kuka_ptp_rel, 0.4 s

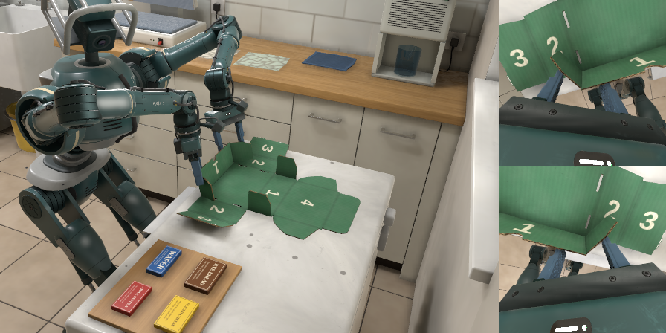R joints 124 28 -113 115 101 -71 51, 422 -81 63, 24 0 -97, 48 -87 12, 64. L joints 124 35 -114 118 99 -72 45, 426 118 64, 25 0 -97, -52 -84 -13, 64. Torso joints 266. Base. Camera 959 -1081 748, -32 81 -50, 92 39 5

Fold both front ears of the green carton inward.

R: PTP_REL {A1 -1.17, A2 -1.69, A3 0.92, A4 -1.94, A5 -0.15, A6 -0.33, A7 -20.19}
R: GRIP(35.1)
L: PTP_REL {A1 -1.00, A2 -1.55, A3 0.80, A4 -1.61, A5 0.09, A6 -0.03, A7 -19.46}
L: GRIP(34.7)
